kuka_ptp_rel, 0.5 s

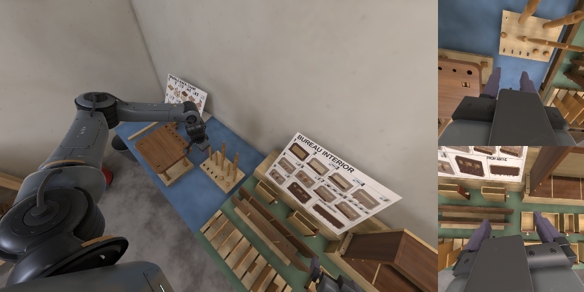R joints -18 1 2 140 -13 -85 -2, 410 -248 386, 60 -3 -80, 19 -97 18, 94. L joints 70 69 -92 97 -65 -11 115, 447 426 280, 9 -1 -100, -1 -100 1, 44. Torso joints 577. Base. Head 46 57. Camera 209 50 997, 38 39 -84, 72 -69 0

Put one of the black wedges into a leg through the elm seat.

R: PTP_REL {A1 0.01, A2 0.06, A3 -0.05, A4 -0.02, A5 0.00, A6 0.01, A7 0.08}
L: PTP_REL {A1 0.23, A2 -0.14, A3 0.21, A4 -0.45, A5 -1.02, A6 0.02, A7 0.83}
